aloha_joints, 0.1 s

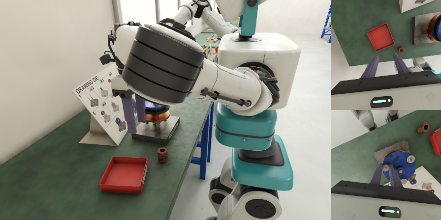R joints 131 26 -121 112 -58 69 103, 386 -98 1017, 0 0 -100, 55 84 0, 25. L joints 136 55 -118 119 117 -88 54, 365 240 1066, 0 0 -100, -6 -100 0, 54. Torso joints 368. Base. Camera 112 724 1394, 28 -84 -47, -96 -29 -5
[2.376, 0.955, -2.057, 2.085, 2.050, -1.538, 0.947, 0.42, 2.281, 0.451, -2.107, 1.954, -1.016, 1.209, 1.801, 0.19, 0.368, 0.000, 0.000, 0.000]

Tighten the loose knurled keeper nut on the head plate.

[2.376, 0.955, -2.057, 2.085, 2.050, -1.537, 0.947, 0.42, 2.280, 0.453, -2.105, 1.955, -1.019, 1.210, 1.784, 0.00, 0.368, 0.000, 0.000, 0.000]
